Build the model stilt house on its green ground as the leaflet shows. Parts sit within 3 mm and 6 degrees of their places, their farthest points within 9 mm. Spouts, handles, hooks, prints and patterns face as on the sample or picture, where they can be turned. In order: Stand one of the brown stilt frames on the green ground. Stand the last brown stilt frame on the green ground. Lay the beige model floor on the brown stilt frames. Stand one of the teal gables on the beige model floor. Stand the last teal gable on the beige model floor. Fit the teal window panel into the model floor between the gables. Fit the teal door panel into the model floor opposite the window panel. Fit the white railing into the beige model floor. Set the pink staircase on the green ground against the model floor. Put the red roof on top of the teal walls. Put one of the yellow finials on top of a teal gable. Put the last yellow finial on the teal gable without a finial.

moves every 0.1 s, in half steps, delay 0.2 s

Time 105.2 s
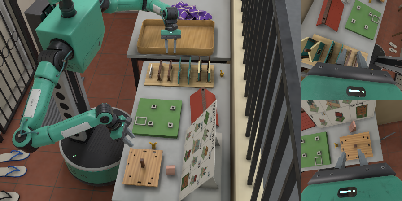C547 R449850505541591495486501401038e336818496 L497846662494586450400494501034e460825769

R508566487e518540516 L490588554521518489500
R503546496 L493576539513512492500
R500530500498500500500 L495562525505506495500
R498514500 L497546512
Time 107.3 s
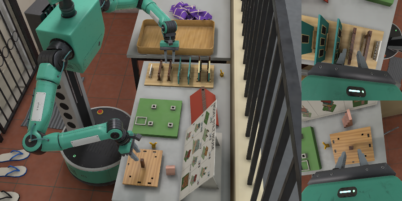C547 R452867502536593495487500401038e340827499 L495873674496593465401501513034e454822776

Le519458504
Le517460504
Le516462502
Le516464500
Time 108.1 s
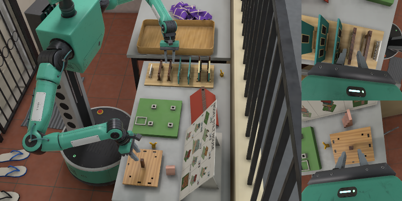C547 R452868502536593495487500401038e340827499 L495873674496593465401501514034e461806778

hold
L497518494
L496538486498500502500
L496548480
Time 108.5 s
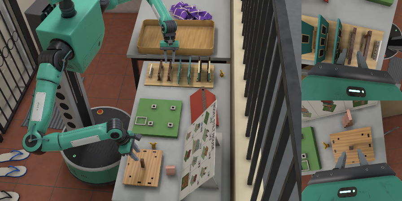C547 R451867502536593495487500401038e340827499 L495874674496593465401501514034e461807778

L496548480
L494538487
L495524493e509506489
L498510496e507500493
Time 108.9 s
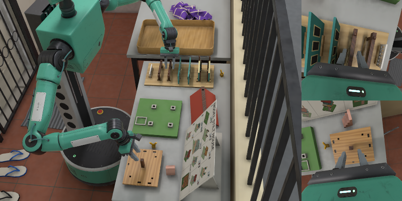C547 R452867502536593495487500401038e340827499 L495884670495593464401500514034e463813774

hold
hold
L498498500500502500466
hold
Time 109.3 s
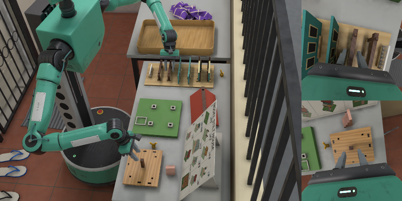C547 R452867502536593495487500401038e340827499 L494886669495593464401500514034e464812773

hold
hold
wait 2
L498484502
L500468498
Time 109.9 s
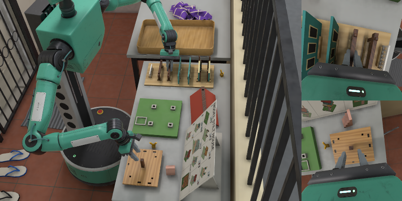C547 R452867502536593495487500401038e340827499 L494886669495593464401500514011e464812773

L496456480
L493454457500498500500
L490462431500490500500
L487474413500482500500
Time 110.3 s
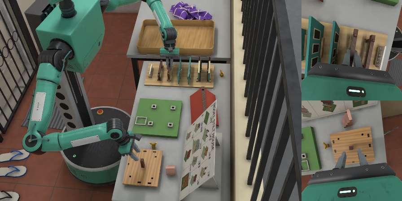C547 R451867502536593495487500401038e339827499 L494879666495593464401500514011e466812771

L488484417500472498500
L489490429498466498500
L490492435498462500500
L491492439500462500500
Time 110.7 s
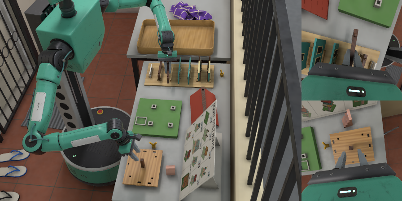C547 R452868502535593495487500401038e340827499 L492874648501593464400500498011e474818759

L492494436500462500500
L492494436500462500500e524526431
L493494438500462500500e522524429
L491492439500462498500e519526425
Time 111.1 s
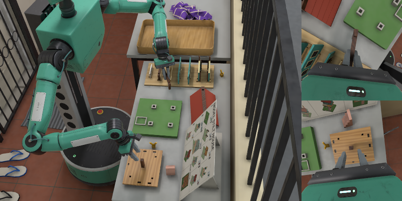C547 R452867502536593495487500401038e339827499 L490873634511593465405499470011e479824745

L491494439500462498500
L491492441500462500500
L491492441500462500500
L491494441498462500500
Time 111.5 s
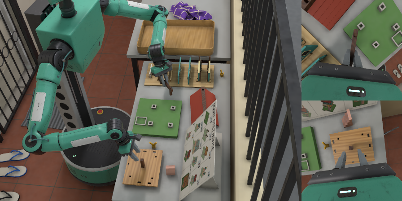C547 R451868502536593495487500401038e339827499 L488872620520593470417500444011e482830727

L491494439498462500500
L491492441500462500500
L491492441500462498500
L491492441500462498500e495506410
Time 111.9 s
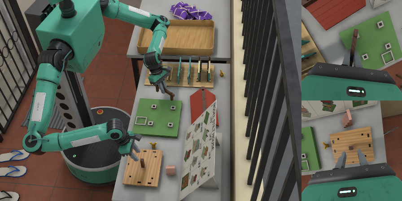C547 R451867502536593495487500401038e339826499 L486871607527593477437499422011e482835709

L489492441500462500500e503484411
L489492439500462500500e511462412
L490492437500462500500e511452410
L488494431500464500500e503452405
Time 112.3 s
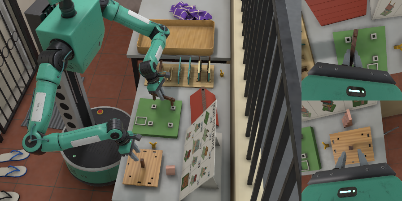C547 R451867501536593495487500401038e339826499 L484870593533593486462500407011e482832689

L486498419498476500500e486468403
L485504413498488500500
L485518429
L490530453
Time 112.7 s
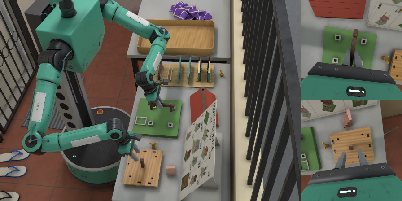C547 R452867501536593495487500401038e339826499 L481869576535593494484500401011e480825668

L495530478
L498524496
L498514502
hold
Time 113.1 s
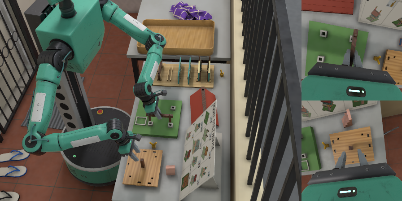C547 R452867501536593495487500401038e340826499 L479875567535593494485499401011e476827663

hold
L498506504
L499514506
L499516506500500498500
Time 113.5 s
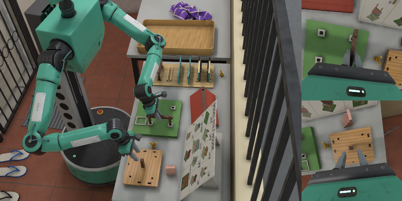C547 R451867501536593495487500401038e339826499 L479877567535593494485499401011e475827663

L498512504
L498510502500500500500
L498512502
L498514502
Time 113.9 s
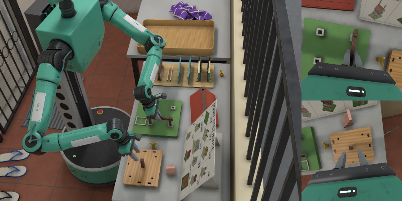C547 R451867502536593495487500401038e339826499 L479881567536593494485499401011e475829663

L498516504
L498518504
L498520504
hold
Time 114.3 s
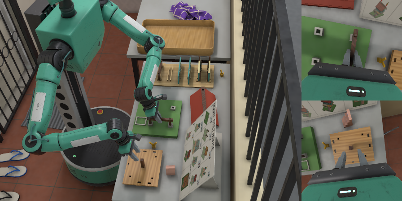C547 R451867502536593495487500401038e340826499 L479883567535593494485499401011e474830663

hold
hold
L498506504502500500515
L498502504
L498498504
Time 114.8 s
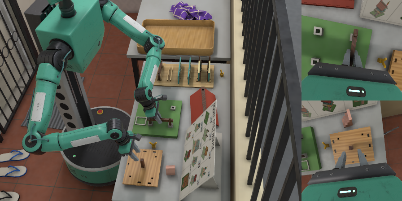C547 R451868502536593495487500401038e340827499 L479883567535593494485500401015e474830663

hold
hold
hold
hold
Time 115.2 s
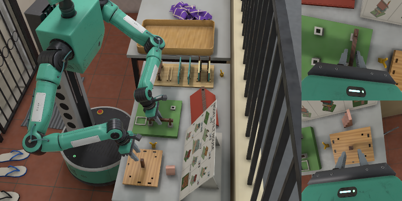C547 R451867502536593495487500401038e340826499 L479883568535593495485500401026e474830663

hold
L500476500
L498454504
L499442524498504498500
L500444548498508498500
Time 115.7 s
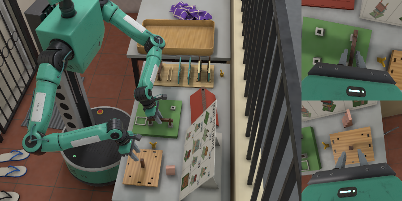C547 R452867501536593495487500401038e340826499 L479879568535593495485500401026e475828663

L502460570500520500500
L500476583502530502508
L500488585502536502500
L498494581500538502500
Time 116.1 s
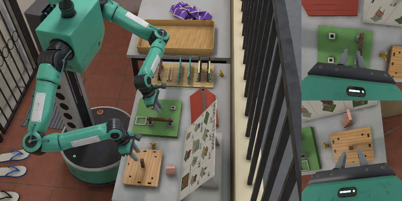C547 R452867502536593495487500401038e340826499 L480870581535593489471500404030e483825678

L497496579500536502500
L499496579502536500500
L499496579502536500500
L497496579500536502500
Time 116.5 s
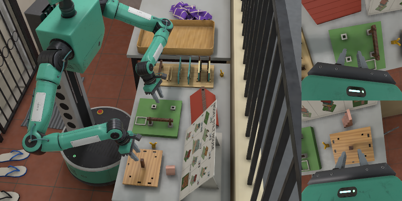C547 R451867502536593495487500401038e339826499 L480869598530593480445500416034e488823699

L497496579500536502500
L499496579500536500500
L498496581502538502500
L498496581502538502500
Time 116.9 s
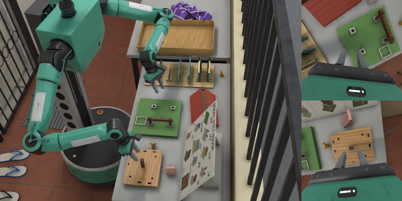C547 R452867502536593495487500401038e339826499 L480868615523593473425500434034e489819721

L497494579500536500500
L497494579500536500500
L498496581502536502500
L498496581502536502500e470462586
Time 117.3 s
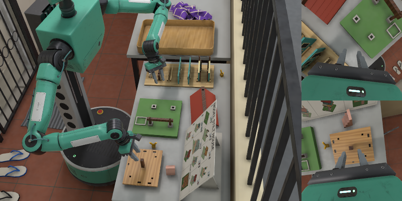C547 R452867502536593495487500401038e339826499 L480868632515594469409501458034e485813742

L498496581500536500500e464460585
L498496581500536500500
L498496581502538500500
L496498581502538500500
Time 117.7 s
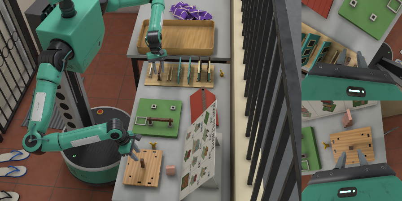C547 R452867502536593495487500401038e339826499 L480867650506594466401501484034e477805761

L496502587502534500500
L498508587502528500500
L499522571500518500500
L500534550500508500500
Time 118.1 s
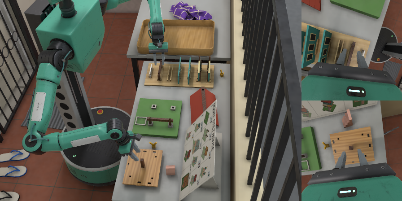C547 R452867502536593495487500401038e339827499 L480868668498594467400501510034e465798776

L499534526
L499528508
L498514500
hold
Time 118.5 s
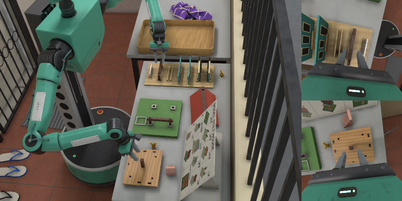C547 R452867502536593495487500401038e340827499 L480875675497594467401501513034e461799780

hold
hold
hold
L499516494500502502500
L499532490
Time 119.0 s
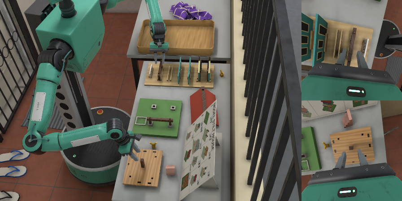C547 R452867502536593495487500401038e340827499 L480875675497594467401501513034e461799780

L499540488500502502500e520514479
L499538488
L499528490
L497518492
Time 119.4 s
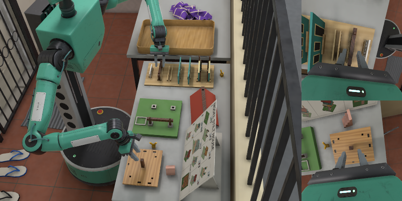C547 R452867502536593495487500401038e340827499 L480882673495594468401500515034e464802777

hold
L498502500
L498500502
L498500502500500500466
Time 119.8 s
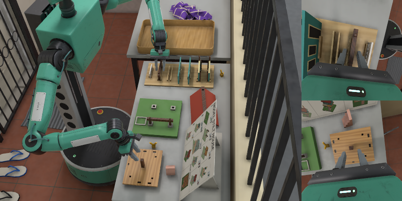C547 R452867502536593495487500401038e340827499 L480886671495594468401500515034e465804775

hold
hold
L498498500
hold
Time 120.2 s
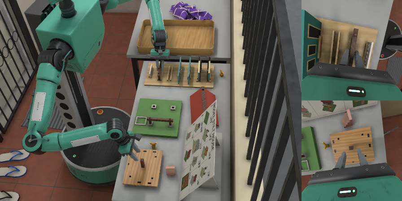C547 R452867502536593495487500401038e340827499 L480886671495594468401500515011e465804775

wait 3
L498482502
L500466498500498500500
L500456480500492500500
L501454460500486500500
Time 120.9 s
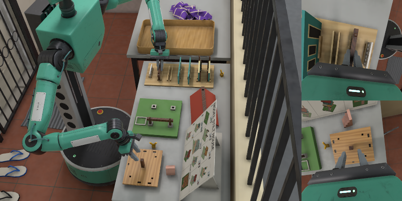C547 R452867502536593495487500401038e340827499 L480884671495594468401500514011e465802776

L504464447500476500500
L505478443500466500500
L503486443500462500500
L503488443500462498500
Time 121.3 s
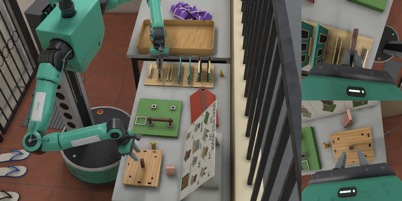C547 R452867502536593495487500401038e340827499 L480876662499595467400499500011e470804769

L503490443500462498500e535524443
L503492443498462500500e533522444
L503494443498460500500e533524438
L503494445500460500500
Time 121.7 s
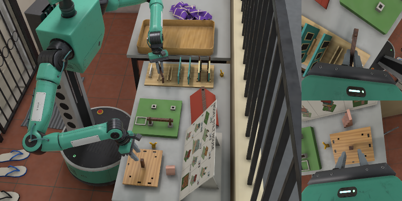C547 R452867502536593495487500401038e340827499 L481873649509595469404500471011e478810757

L503492445500462500500
L503492445500462500500
L502494447500462498500
L503492445500460498500
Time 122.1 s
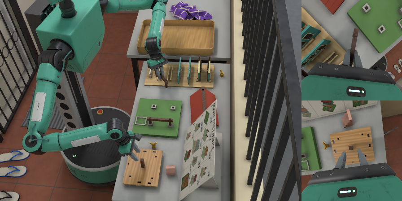C547 R452867502536593495487500401038e339827499 L482872637517595472417499445011e484815742

L503492445500460500500
L502492447500462500500
L502492447500462498500
L502494447500462500500e508512418
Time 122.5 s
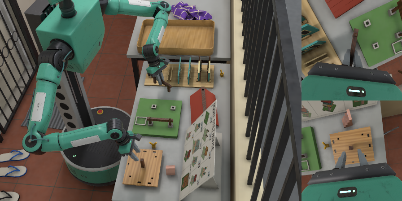C547 R452867502536593495487500401038e339827499 L483871624525595479437499422011e487821725

L501494445500462500500
L502494447500462500500
L501498445500462500500
L501504443500464498500
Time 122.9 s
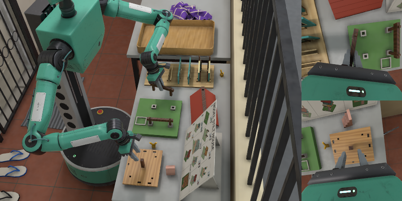C547 R451867501536593495487500401038e339826499 L483870612530595487462499408011e488824708

L502518447500476498500
L501530456500488500500
L499532478
L498524496
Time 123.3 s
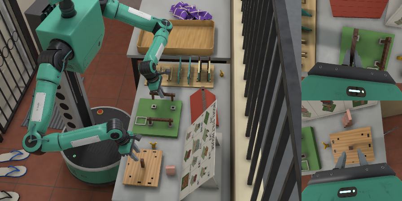C547 R451868501536593495487500401038e339826499 L484873600532595495483500401011e485828693

L498512502
hold
hold
hold
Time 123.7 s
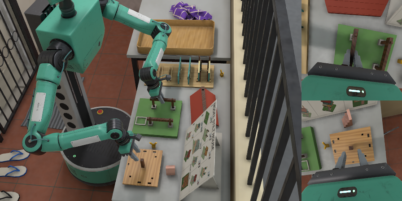C547 R452867502536593495487500401038e339826499 L484877598532595495484500401011e484829692

L498502502
L500506504498500498500
L500508504
L498510502
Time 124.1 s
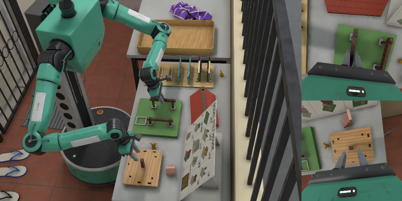C547 R451868501536593495487500401038e339826499 L484878598532595494484499401011e484830693

L498512502
L498512502
L500512502
L498514502
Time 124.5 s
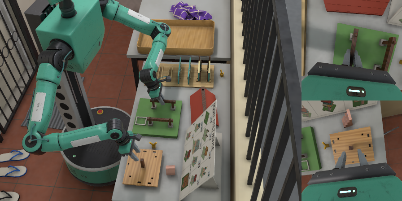C547 R451867501536593495487500401038e339826499 L484881598532594494484499401011e483831693

L498516502
L498518502
hold
hold
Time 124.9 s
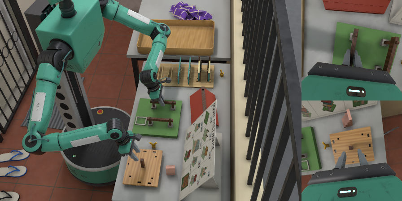C547 R451867502536593495487500401038e340826499 L484883598532595494484499401011e483832693

L498504502500500500515
L498502502
hold
hold
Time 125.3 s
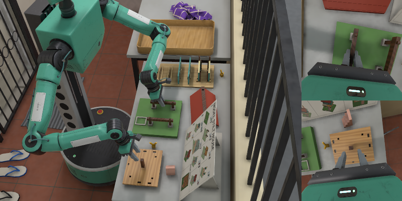C547 R452868501536593495487500401038e340827499 L484884598532595494484499401026e483832693

hold
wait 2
R499516506 L500474502
R501534510 L503448506
R509548507498500502500 L515434520500506500500
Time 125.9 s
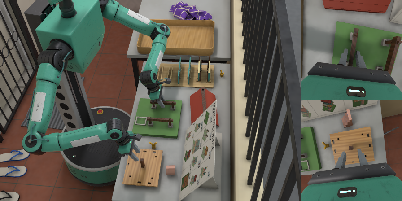C547 R452868502536593495487500401038e339827499 L484884598532595494484499401026e483831693

R518554502 L529434537500514502500
R522552501 L538446548500524504500
R516544500 L541460551500534504504
R510530501 L541468551503538506500
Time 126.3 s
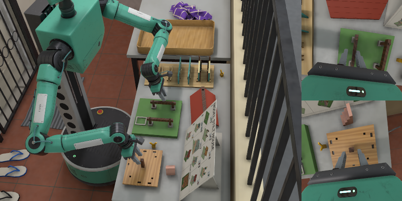C547 R454879502535594495487499401038e343833502 L488870603531595492477499403026e488824701

R506518499500500500462 L541472551503538506500
R502508502 L541476553502538504500
L541476553502540504500
L539476554503540506500
